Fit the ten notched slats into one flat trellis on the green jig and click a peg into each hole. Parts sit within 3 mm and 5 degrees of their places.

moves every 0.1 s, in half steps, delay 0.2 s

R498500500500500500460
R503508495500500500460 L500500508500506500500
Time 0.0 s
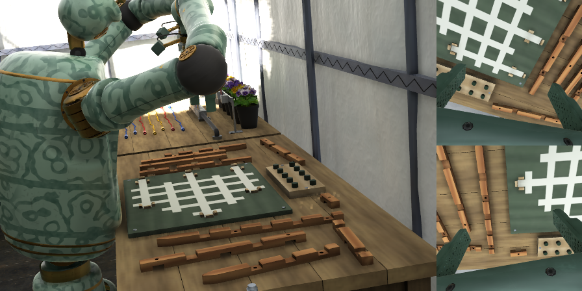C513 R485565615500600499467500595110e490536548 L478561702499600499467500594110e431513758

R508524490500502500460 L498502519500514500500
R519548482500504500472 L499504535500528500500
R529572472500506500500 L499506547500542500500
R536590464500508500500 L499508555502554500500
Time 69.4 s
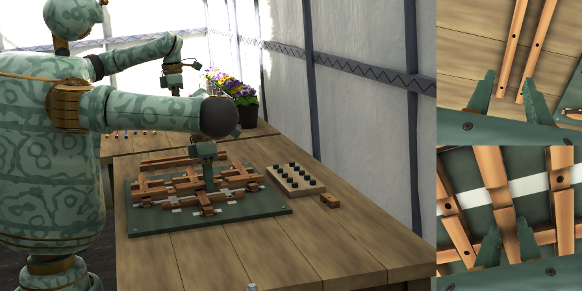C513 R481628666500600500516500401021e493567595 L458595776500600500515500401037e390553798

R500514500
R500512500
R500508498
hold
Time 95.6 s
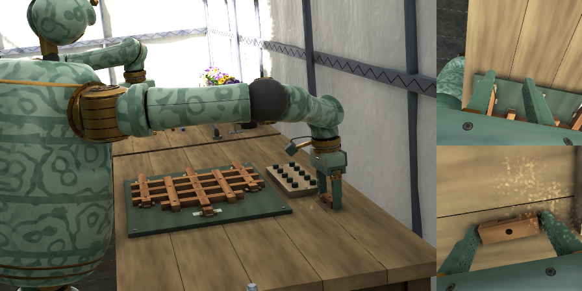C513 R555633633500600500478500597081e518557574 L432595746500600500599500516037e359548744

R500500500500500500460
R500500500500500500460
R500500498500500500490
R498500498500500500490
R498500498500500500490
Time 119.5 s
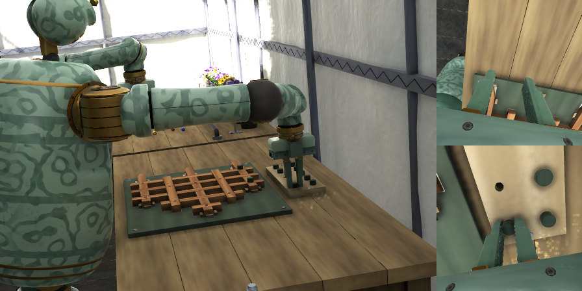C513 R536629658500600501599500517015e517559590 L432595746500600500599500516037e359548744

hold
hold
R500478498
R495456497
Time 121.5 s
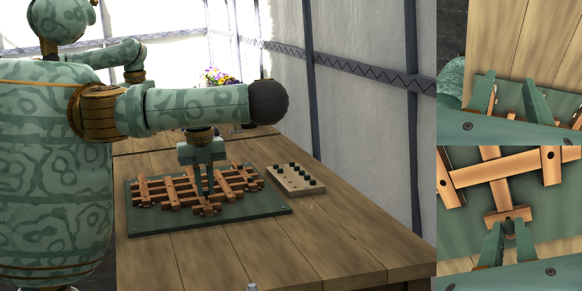C513 R480620631500600500599500517015e518557570 L432595746500600500599500516037e359548744

R498506498
R498514498
R498518498
R500518498
R500512498
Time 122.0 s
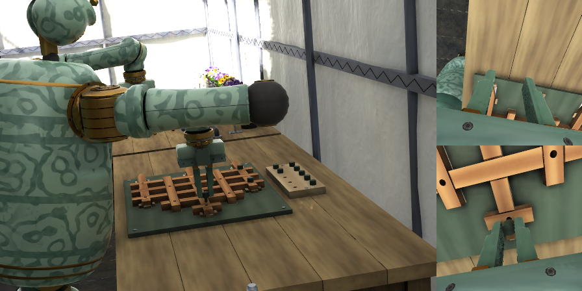C513 R480622631500600500599500517015e518558570 L432595746500600500599500516037e359548744

hold
hold
R500510500
R500520500
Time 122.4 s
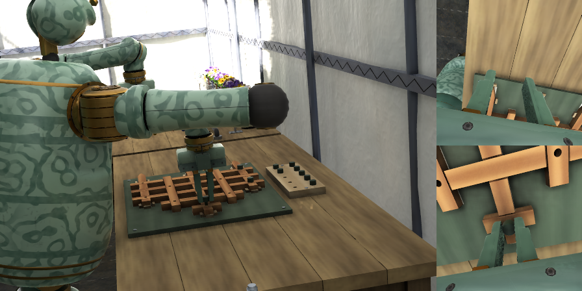C513 R480624631500600500599500517015e518559570 L432595746500600500599500516037e359548744

R500526500
R500526500
R500524500
hold
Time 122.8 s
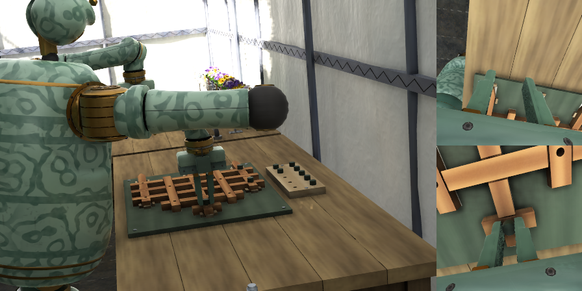C513 R480626631500600500599500517016e518560570 L432595746500600500599500516037e359548744

hold
R500510500
R500502500498500502516
hold
R500502500500500500500
hold
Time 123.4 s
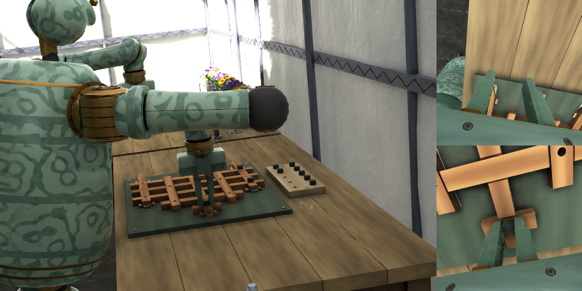C513 R480626631499600500599501517031e518560570 L432595746500600499599500516037e359548744

hold
hold
R500480500
R507462503
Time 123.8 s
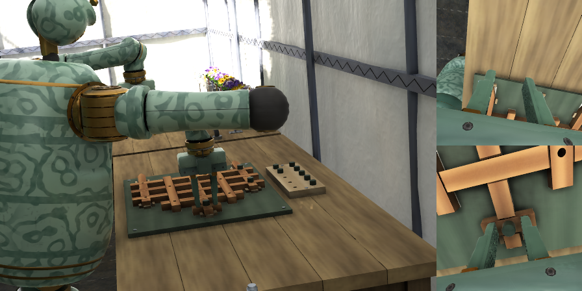C513 R480627631500600500599500517031e518560570 L432595746500600500599500516037e359548744

R538452515
R571454529
R598466540
R611482548
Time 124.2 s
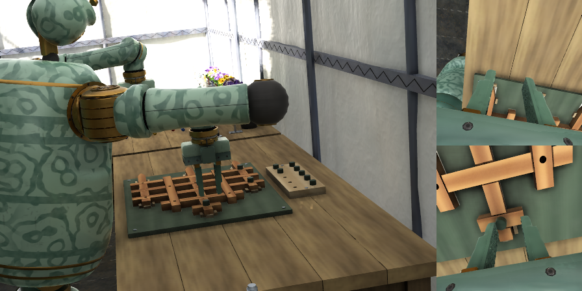C513 R487618634499600500599501517031e518555569 L432595746500600500599500516037e359548744

R616494549
R618498550
R617500548
R617502548
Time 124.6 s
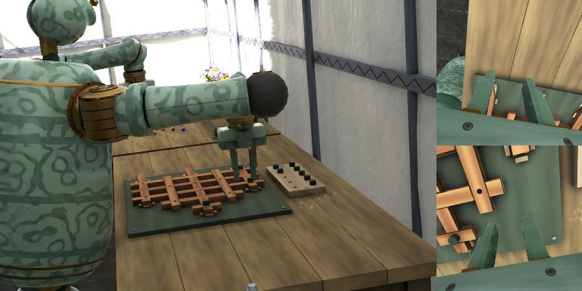C513 R511616644499600500599501517031e518553573 L432595746500600500599500516037e359548744

R616502549
R611504548
R598508540
R580514533
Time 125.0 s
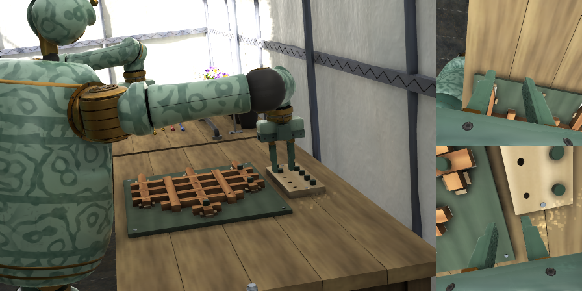C513 R535616654498600500599502517031e517553585 L432595746500600500599500516037e359548744

R554518524
R533520514
R515516505
hold
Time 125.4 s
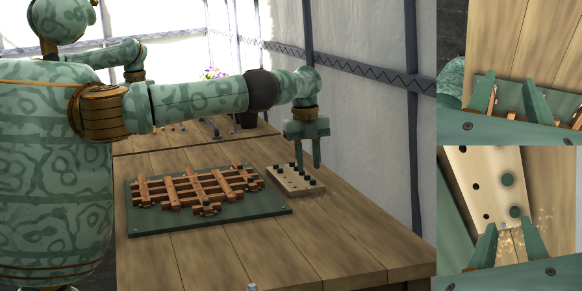C513 R548619660499600500599501517031e515555596 L432595747500600500599500516037e359548744

hold
hold
R500510500500500498500
R500524500
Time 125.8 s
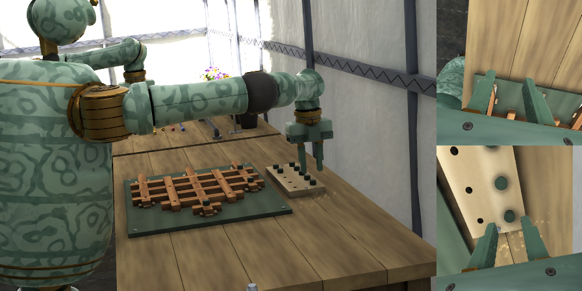C513 R548620660499600500599501517031e515556597 L432595746500600500599500516037e359548744

R500532500502500498500
R500530498502500498494
R500524498
R498518498
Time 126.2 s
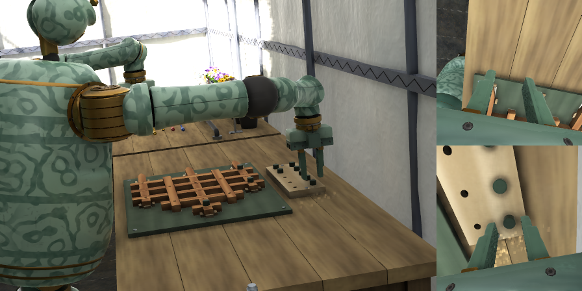C513 R548626660501600501599499517025e515559597 L432595746500600500599500516037e359548744

hold
hold
R500498500
R500498500500500500475
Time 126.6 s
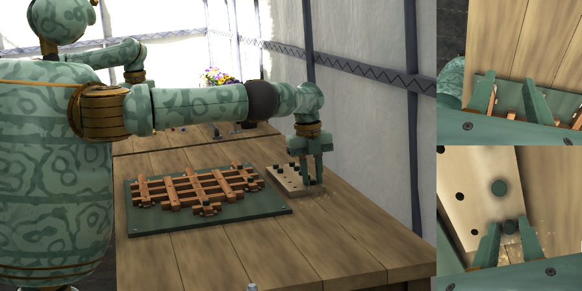C513 R548629660501600501599499517025e515560597 L432595746500600500599500516037e359548744

hold
hold
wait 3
R500482500
R496464499
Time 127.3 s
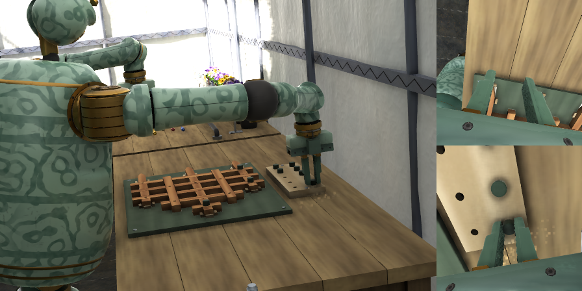C513 R548628660501600501599499517015e515560597 L432595746500600500599500516037e359548744

R475446495
R449442490
R420452485
R395472482
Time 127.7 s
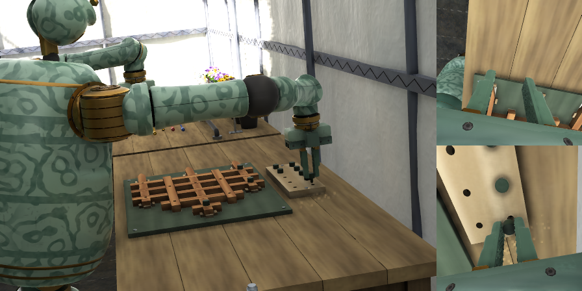C513 R545621660502600501599498517015e516554592 L432595747500600499599500516037e359548744

R382488480
R378496481
R378500481499500504500
R378500479
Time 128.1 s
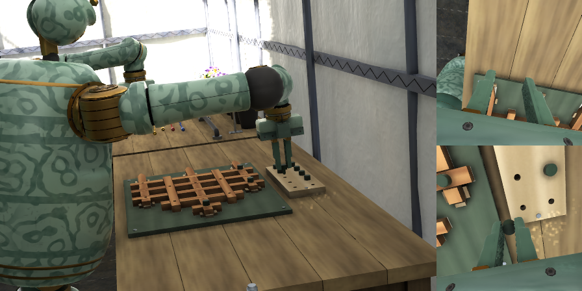C513 R524615656502600501599498517015e518552583 L432595746500600499599500516037e359548744

R378500479
R378500479
R378500479
R378500479
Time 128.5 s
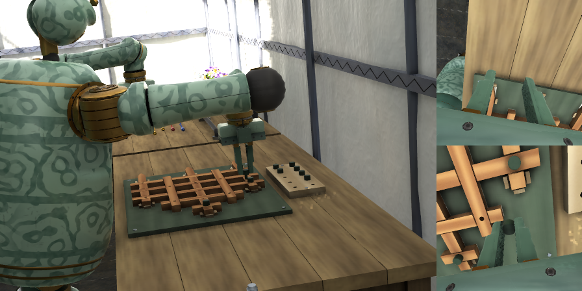C513 R499615652501600500599499517015e518553583 L432595746500600499599500516037e359548744

R380502481
R386506482
R401510485
R420514487
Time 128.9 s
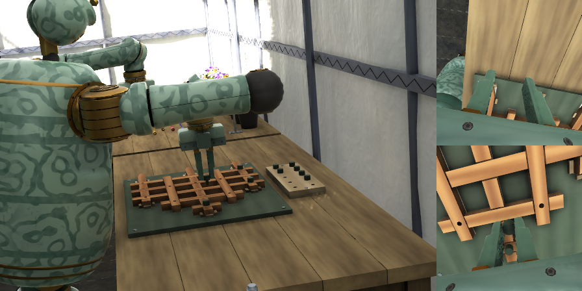C513 R475616648501600500599499517015e516555591 L432595746500600500599500516037e359548744

R445518490
R468520494
R485514497500500502500
hold
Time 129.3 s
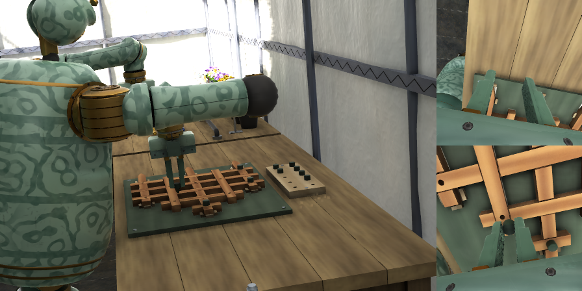C513 R461619645501600500599499517015e514559598 L432595746500600500599500516037e359548744

hold
hold
R500506498
R500512498
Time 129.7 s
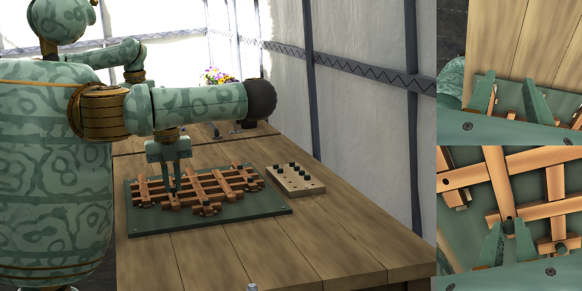C513 R460620645500600500599500517015e514559598 L432595746500600500599500516037e359548744

R500516498
R500516500
R500512500
hold
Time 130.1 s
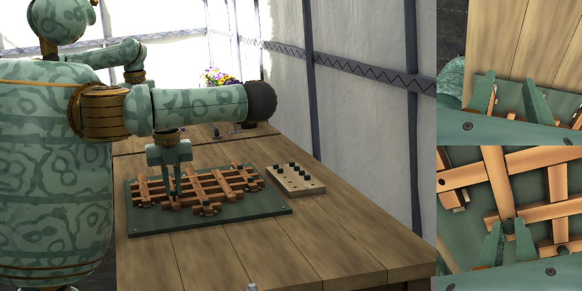C513 R460623645500600500599500517015e514561598 L432595746500600500599500516037e359548744

hold
R500510500
R500520500
R500524500
R500526500
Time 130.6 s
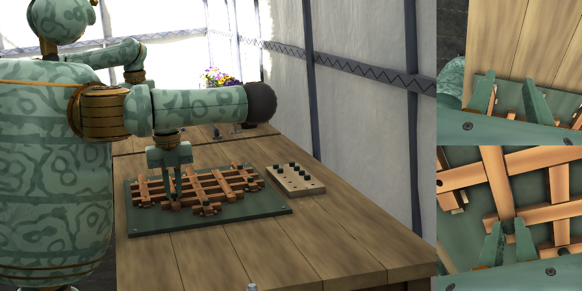C513 R460625645500600500599500517015e514562598 L432595746500600500599500516037e359548744

R500520500
hold
hold
R500510498
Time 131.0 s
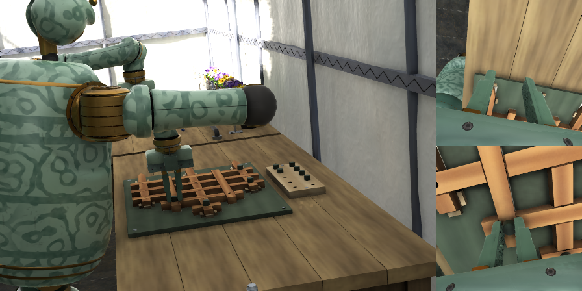C513 R460626645500600500599500517015e514563598 L432595746500600500599500516037e359548744

R500502498500500500516
R500500500
hold
hold
hold
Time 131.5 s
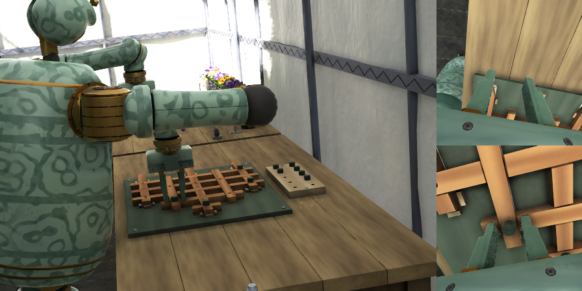C513 R460626645500600500599500517031e514563598 L432595747500600499599500516037e359548744

hold
R502480500
R508460500
R541452512
